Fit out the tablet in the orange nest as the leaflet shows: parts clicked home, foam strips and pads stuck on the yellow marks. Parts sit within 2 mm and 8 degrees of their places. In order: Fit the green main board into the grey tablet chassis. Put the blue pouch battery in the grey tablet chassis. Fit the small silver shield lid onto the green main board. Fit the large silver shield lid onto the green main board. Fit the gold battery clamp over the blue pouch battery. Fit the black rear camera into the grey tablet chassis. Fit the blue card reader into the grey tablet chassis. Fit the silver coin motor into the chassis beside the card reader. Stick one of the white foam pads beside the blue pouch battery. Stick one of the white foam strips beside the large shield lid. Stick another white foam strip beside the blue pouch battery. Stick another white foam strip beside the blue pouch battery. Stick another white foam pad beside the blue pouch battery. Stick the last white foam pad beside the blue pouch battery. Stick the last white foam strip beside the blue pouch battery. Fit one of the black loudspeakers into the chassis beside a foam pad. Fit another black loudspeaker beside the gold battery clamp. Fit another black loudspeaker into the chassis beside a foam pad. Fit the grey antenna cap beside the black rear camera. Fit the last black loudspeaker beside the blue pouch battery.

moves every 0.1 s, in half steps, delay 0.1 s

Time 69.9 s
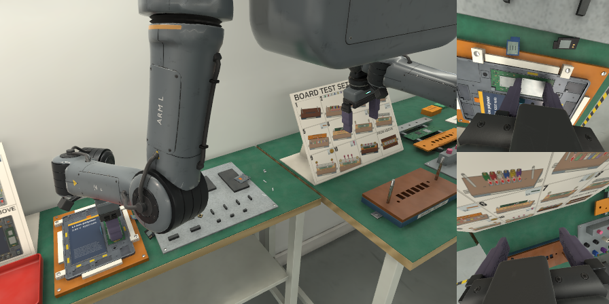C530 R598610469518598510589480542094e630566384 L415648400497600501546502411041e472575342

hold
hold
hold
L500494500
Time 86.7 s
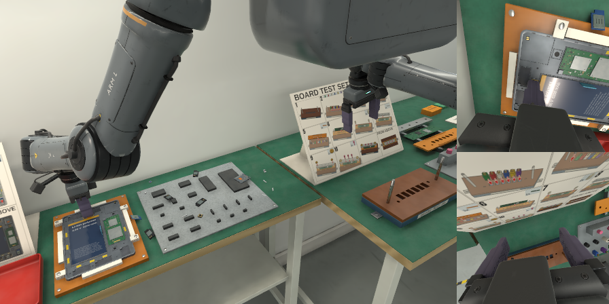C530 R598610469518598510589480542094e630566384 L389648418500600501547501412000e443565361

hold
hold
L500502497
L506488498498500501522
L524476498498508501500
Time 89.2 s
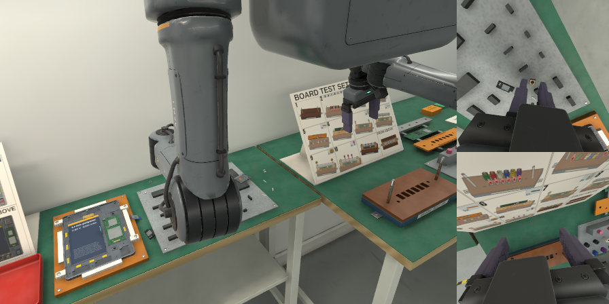C530 R598610469518598510589480542094e630566384 L472644415500600500466500406022e486575336

L501516502
L504528502
L500528497
L502522499
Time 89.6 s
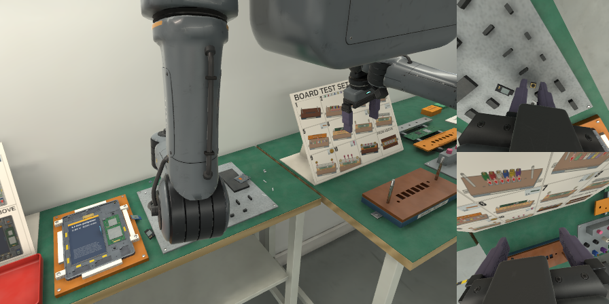C530 R598610469518598510589480542094e630566384 L472648415500600500466500406022e478574334

L502518499
L500514500500502500500
L497508500
hold
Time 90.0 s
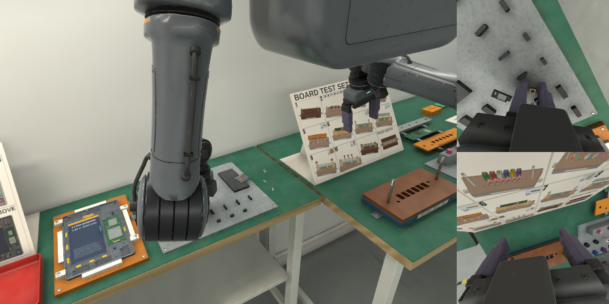C530 R598610469518598510589480542094e630566384 L473651415500600500466500406022e475574334

hold
L497502500
L497500500500500500487
hold
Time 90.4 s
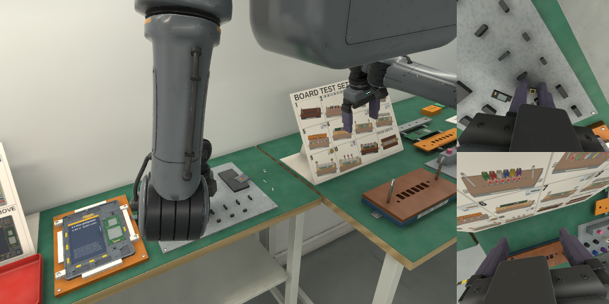C530 R598610469518598510589480542094e630566384 L473651415500600500466500406022e476574335

hold
hold
L500498500
hold
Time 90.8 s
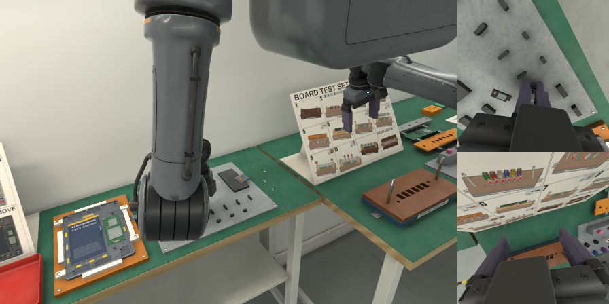C530 R598610469518598510589480542094e630566384 L472651415500600500465500406011e475574334

hold
L500492500
L500482500
L501472502
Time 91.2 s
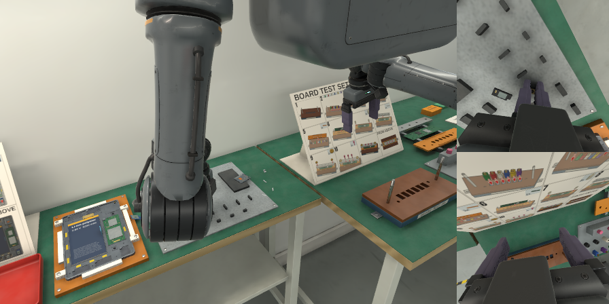C530 R598610469518598510589480542094e630566384 L472649415500600500465500406011e477574334

L501468502
L502480499
hold
hold
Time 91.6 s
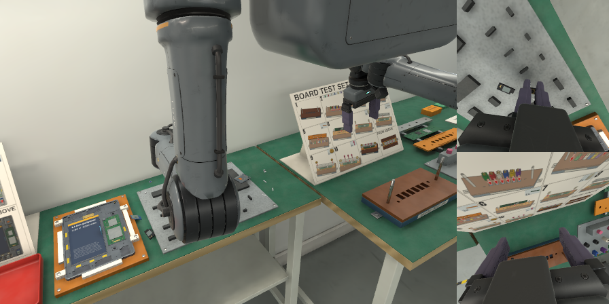C530 R598610469518598510589479542094e630566384 L473644415500600500465500406011e486575336

hold
L487476503500508500500
L470454505500518500500e597504541
L441458505500526500500e592500556
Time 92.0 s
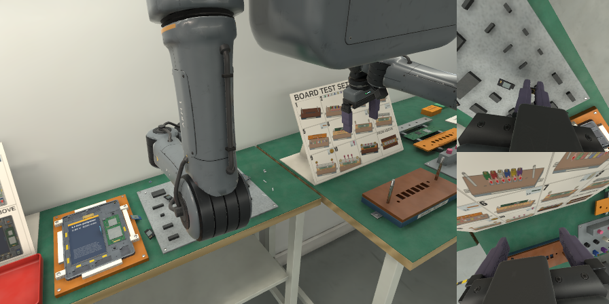C530 R598610469518598510589480542094e630566384 L470641416500600500461500408011e490576338

L409470501498532501500e552502568
L389484505498536501500e508506574
L387494506500536500500e475506566
L387498506500536500500e450506558
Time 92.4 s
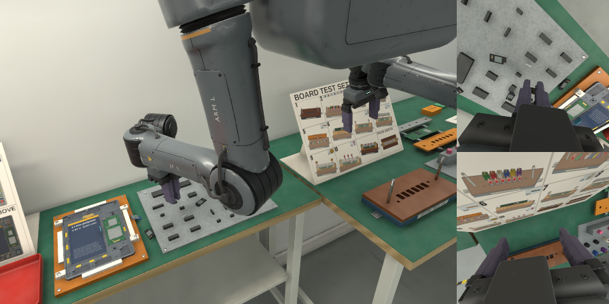C530 R598610469518598510589480542094e630566384 L450636417501600500440500420011e502576353

L386498505500536503500e433504554
L385500506500536503500e415502548
L387506506500536500500
L396526507500534500500
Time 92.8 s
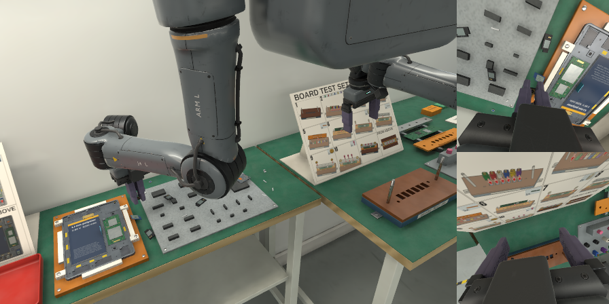C530 R598610469518598510589480542094e630566384 L426636418500600500421500439011e488577365

L409544506501528502500
L436548499501516502500
L466544497500506500500
L490528501
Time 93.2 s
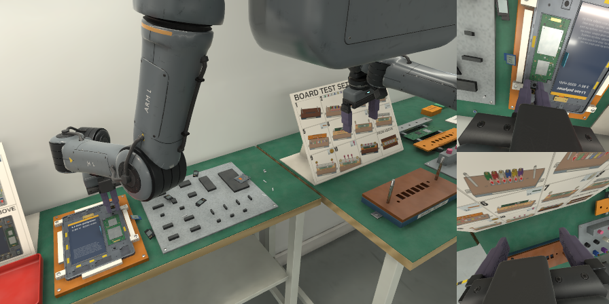C530 R597610469518598510589480542094e629566384 L408645418500600500411500454011e462574360

L498510501501500502500
L501500502
hold
hold
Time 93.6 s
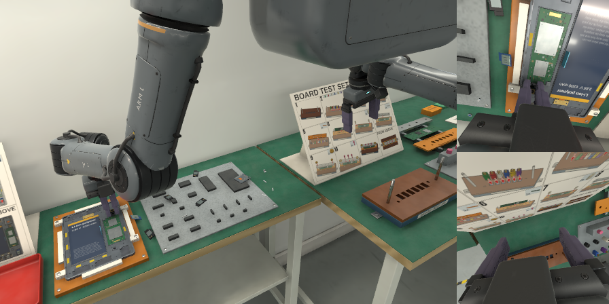C530 R598610469518598510589480542094e630566384 L407647419500600500411500454011e459573358

hold
L500504497
L500508497500502497500
L499508498
L497504500500500500505
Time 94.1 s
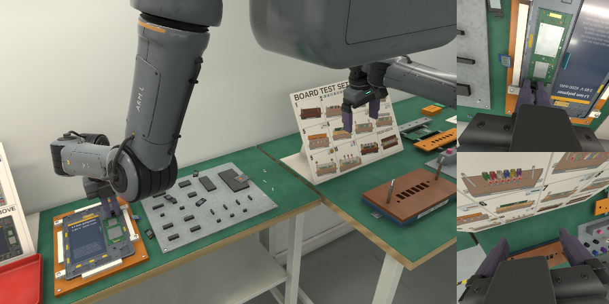C530 R598610469518598510589480542094e630566384 L408648418501600500411501455011e458572358

hold
hold
hold
hold
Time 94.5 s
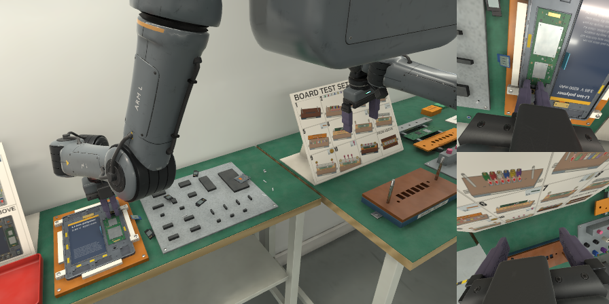C530 R598610469518598510589480542094e630566384 L407648418501600500411501455013e458572358

hold
hold
L500496500
L500490500500500500484
L500492500
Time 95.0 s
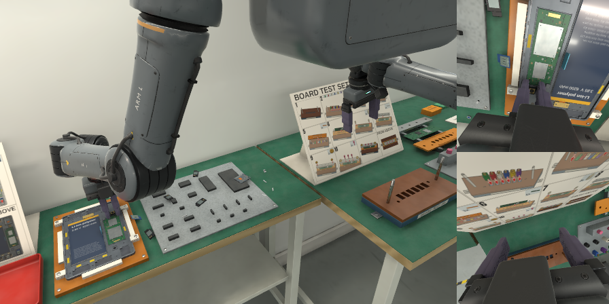C530 R598610469518598510589480542094e630566384 L407648418501600500411501455016e458572358

L500496500
hold
hold
hold
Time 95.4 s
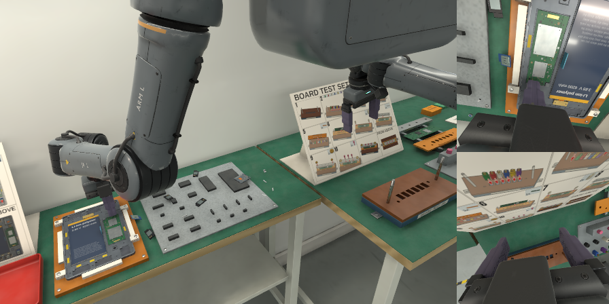C530 R598610469518598510589480542094e630566384 L407647418501600500411501455000e459572358

L500502500
L500506500
L502510499
L502514499500500503500
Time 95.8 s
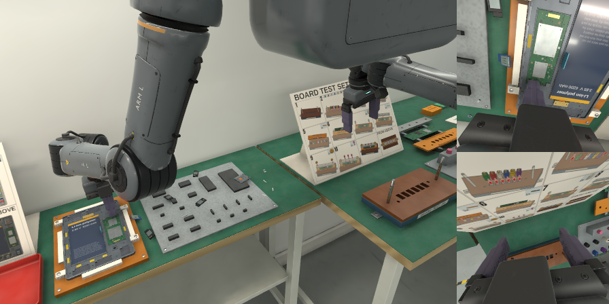C530 R598610469518598510589480542094e630566384 L407648418501600500411501455000e458572358

L500518497
L500518497500500500500
hold
hold
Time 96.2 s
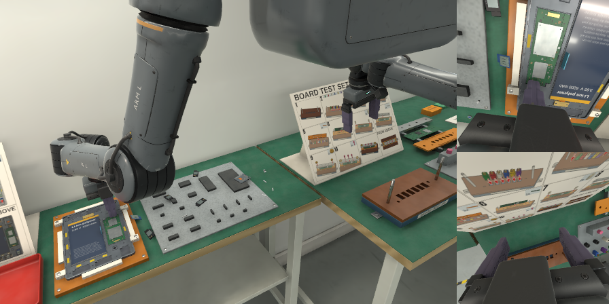C530 R598610469518598510589480542094e630565384 L407648418500600500411500455000e458572357

L502502499
L502490499500498500530
L503482497500500500500
L504482499500498500500e519504507
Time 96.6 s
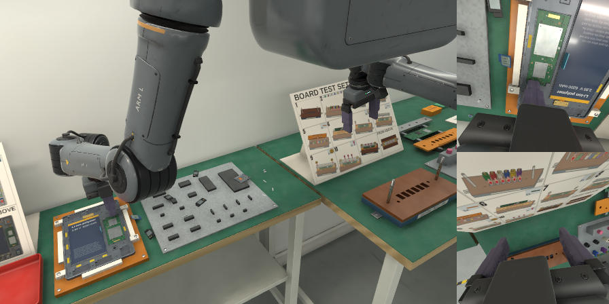C530 R598610469518598510589480542094e630566384 L408647418500600501411500455000e458573358

L510486502504482502500e533510499
L517490504510464505500e543514482
L520492502513446510500
L520494502516434513500
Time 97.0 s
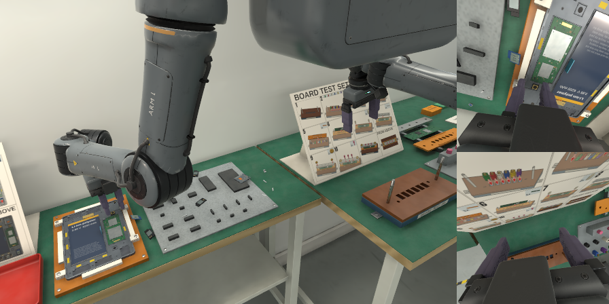C530 R598610469518598510589480542094e630566384 L410644419497600505421501439030e465575357

L521498503516430516500
L518498503514430517500
L517498501512430521500
L516498500511430522500
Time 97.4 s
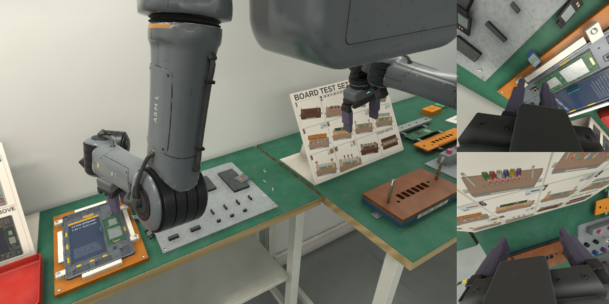C530 R598610469518598510589480542094e630566384 L414643419481598510463502407030e472575343

L517498496507430520500
L519498495502428521500
L519498495501428523500
L519500492498430523500
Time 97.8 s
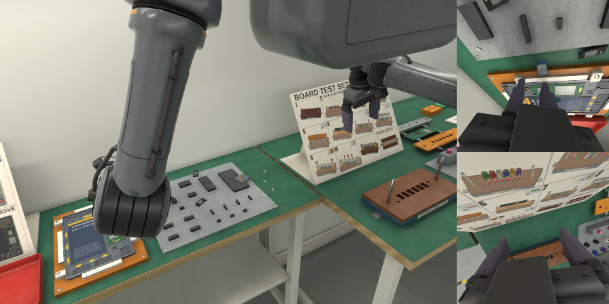C530 R598610469518598510589480542094e630566384 L419642418462592498516504401030e462570334

L520502493496440519500
L522502495494452515500
L517504496496474508500
L512506498498492501500
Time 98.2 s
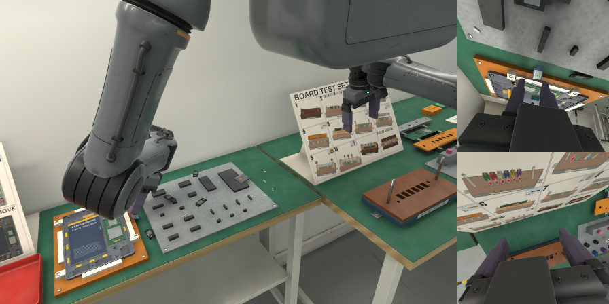C530 R598610469518598510589479542094e630566384 L423643417454586478554507416030e450567343

hold
L501502502
hold
hold
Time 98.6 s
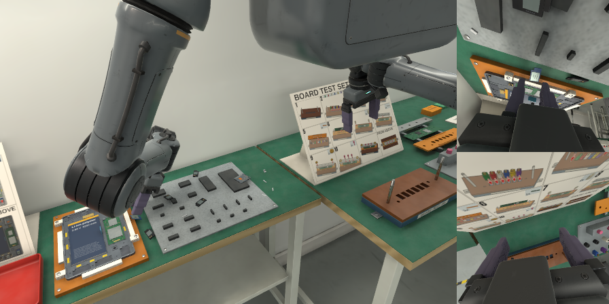C530 R598610469518598510589480542094e630566384 L424643417455586477555507417030e450568344

L500514500
L499528498502498499500
L500528497
L500522497
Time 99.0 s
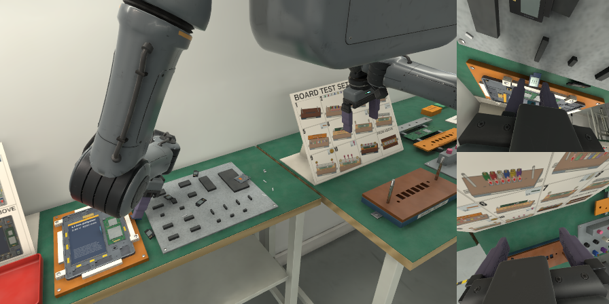C530 R598610469518598510589480542094e630566384 L424647417456587477556507417030e451569345

L500516500
L500514503
hold
hold
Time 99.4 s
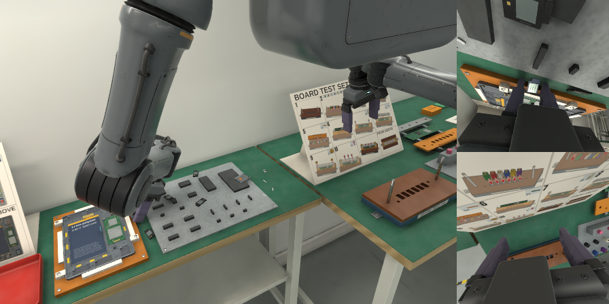C530 R598610469518598510589480542094e630566384 L424650416455586477556507417030e452569346

hold
L500504500
L500500500500502500485
hold
L500500500502500499500
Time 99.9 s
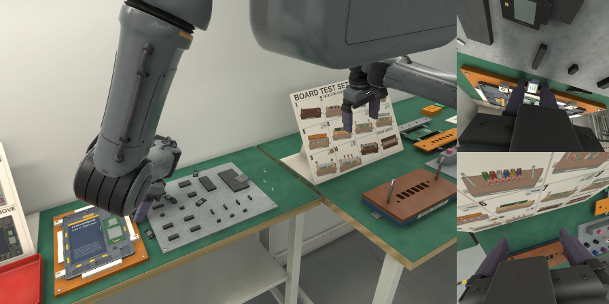C530 R598610469518598510589480542094e630566384 L424650416455586477555507417030e452569346

hold
hold
hold
L500498500500500500495
L500490500
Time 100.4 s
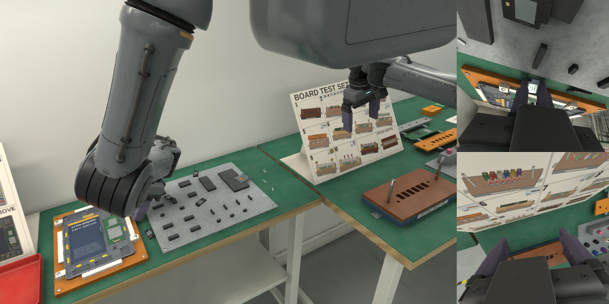C530 R598610469518598510589480542094e630566384 L424650416456587477556507417019e452569346

L500482500
L500472500
L500468500
L499478498
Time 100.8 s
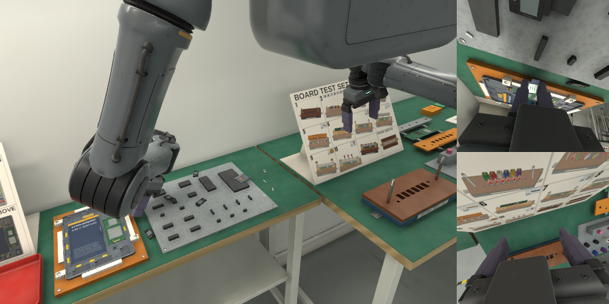C530 R598610469518598510589480542094e630566384 L424645417456587478556507417019e451568344

hold
hold
hold
L502492490502484496500
L505486478505464490500
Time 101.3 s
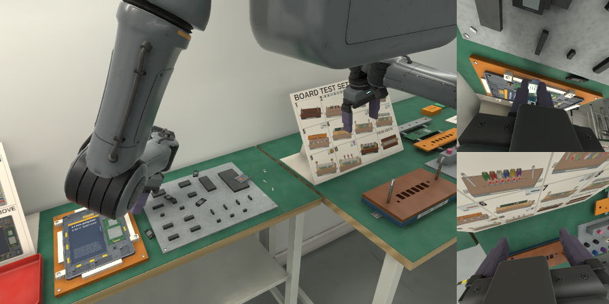C530 R598610469518598510589480542094e630566384 L424643416456587477556507417019e450568343

L507490462511448485500
L509496448514438483500
L508498441516432484500e567518483
L508500444518430487500
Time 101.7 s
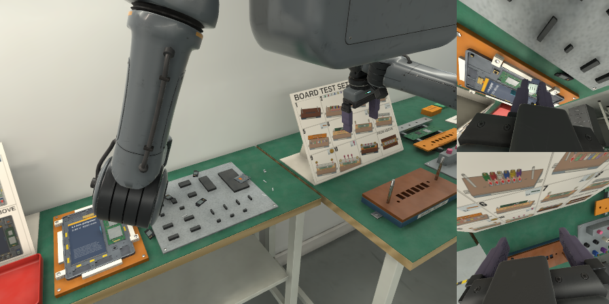C530 R598610469518598510589480542094e630566384 L425641409475593472582505443019e462572340

L507502450521430490500
L504502449520432493500
L503504451523432496500
L501506452523432499500
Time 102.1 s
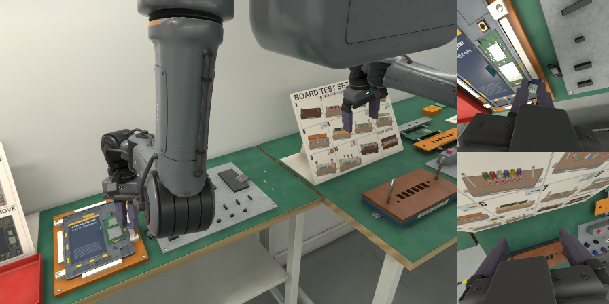C530 R598610469518598510589480542094e630566384 L426641395499598482600502501019e484576339

L501512452520436502500
L498516457517444504500
L497518469511466504500
L499518483
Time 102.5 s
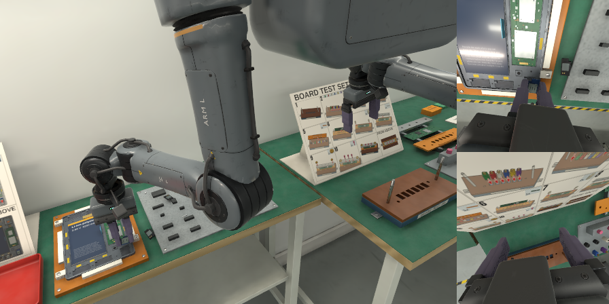C530 R598610469518598510589480542094e630566384 L427644385503600497589499545019e502576349

L499512493
hold
L498500501
L498500501500500500500
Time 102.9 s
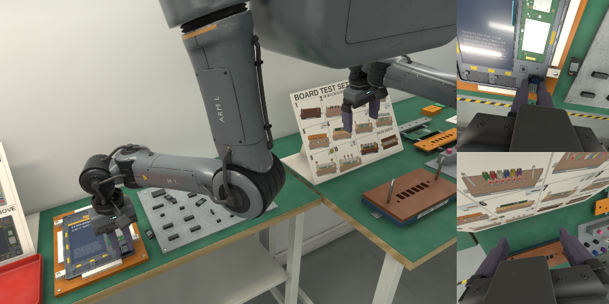C530 R598610469518598510589480542094e630566384 L427646383502600498589499546019e503576350

hold
L498502504499500498500
L500506506
L498506504499498498500
L501506502499498498510
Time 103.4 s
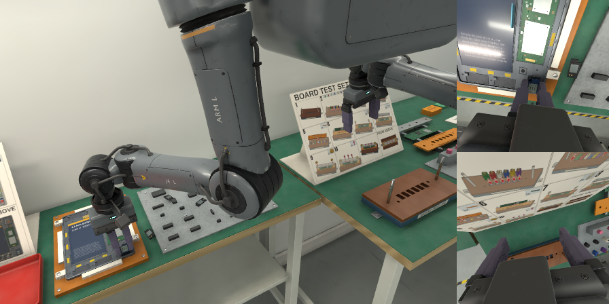C530 R598610469518598510589480542094e630566384 L426647384503600497589499546019e502576350

L500504500500500500505
hold
hold
L500500500
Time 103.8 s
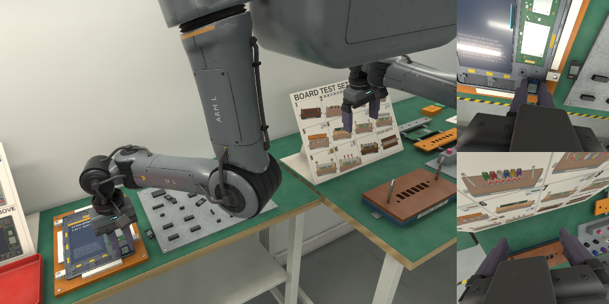C530 R598610469518598510589480542094e630566384 L427648384503600497588498547024e502576351

L500496500
L500494500500500500476
L499496498
hold
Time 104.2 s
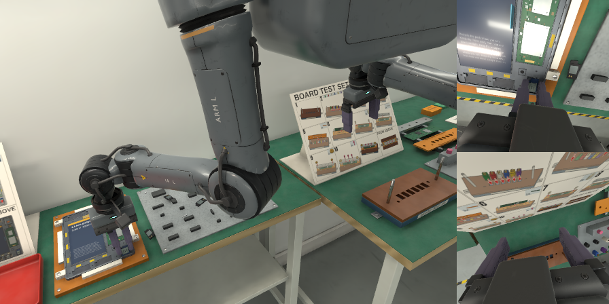C530 R598610469518598510589480542094e630566384 L426647384503600497588498547010e502576350

hold
hold
hold
Le505498490
hold
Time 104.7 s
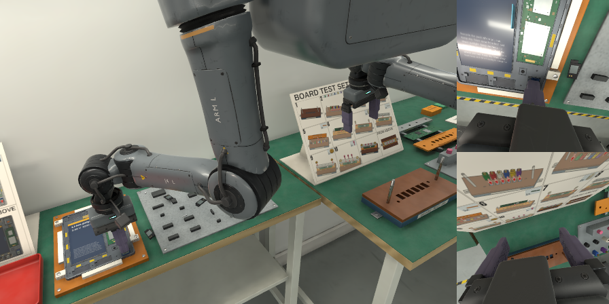C530 R598610469518598510589480542094e630566384 L426647384503600497588498547000e502576350

Le509498489
hold
hold
Le509496495
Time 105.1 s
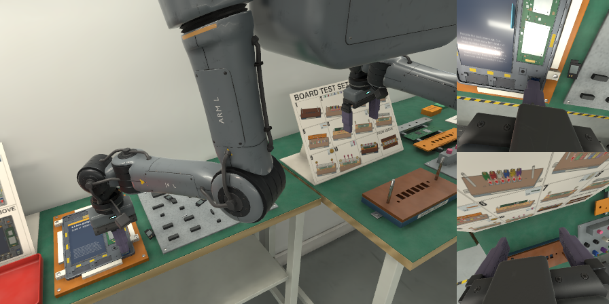C530 R598610469518598510589480542094e630566384 L426647384504600497588498547000e503576348

L500500503504500505500
L500504500506500508500
L500508503
L498508504
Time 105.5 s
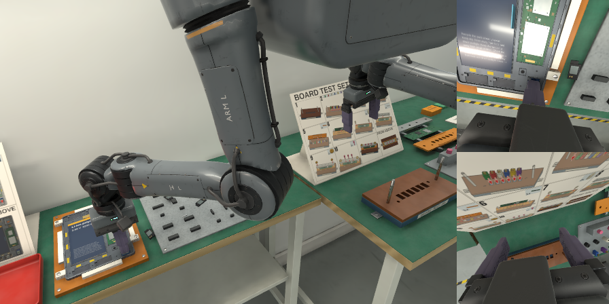C530 R598610469518598510589480542094e630565384 L426648384500600499588500547000e507575348

L498512501
L498516501
L498518501
hold
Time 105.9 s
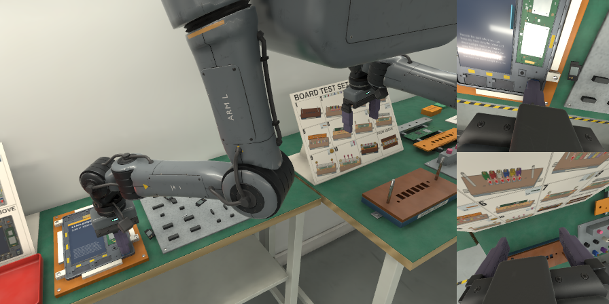C530 R598610469518598510589480542094e630565384 L426648384500600500588500547000e507575349

hold
L498502501
L498486504500500500520
L497468518504498502500
L497458537505496503500
